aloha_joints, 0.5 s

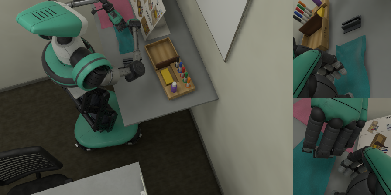R joints 46 7 -65 73 49 -55 -9, 464 128 65, 0 -1 -100, 45 89 -1, 36, tips 15 21 124, 21 72 125, 4 72 125, -13 73 122, -28 74 109. L joints 17 51 -30 100 87 -70 -72, 397 206 78, 8 -2 -100, 1 100 -2, 36, tips 15 -21 125, 21 -72 125, 4 -72 125, -12 -73 121, -27 -75 109. Torso joints 447. Base. Camera -180 -951 1761, 22 34 -92, 78 -62 -4
[0.304, 0.893, -0.530, 1.743, 1.510, -1.223, -1.254, 0.37, 0.015, -0.021, 0.125, 0.021, -0.072, 0.125, 0.004, -0.072, 0.125, -0.012, -0.073, 0.121, -0.027, -0.075, 0.109, 0.804, 0.124, -1.143, 1.279, 0.849, -0.954, -0.153, 0.38, 0.015, 0.021, 0.124, 0.021, 0.072, 0.125, 0.004, 0.072, 0.125, -0.013, 0.073, 0.122, -0.028, 0.074, 0.109, 0.447, 0.000, 0.000, 0.000]

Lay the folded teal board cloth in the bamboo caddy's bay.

[0.289, 0.849, -0.608, 1.752, 1.489, -1.262, -1.411, 0.38, 0.015, -0.021, 0.125, 0.021, -0.072, 0.125, 0.004, -0.073, 0.125, -0.012, -0.073, 0.121, -0.027, -0.075, 0.109, 0.800, 0.087, -1.149, 1.177, 0.919, -0.904, -0.288, 0.37, 0.015, 0.021, 0.124, 0.021, 0.072, 0.125, 0.004, 0.072, 0.125, -0.013, 0.073, 0.122, -0.028, 0.075, 0.109, 0.447, 0.000, 0.000, 0.000]
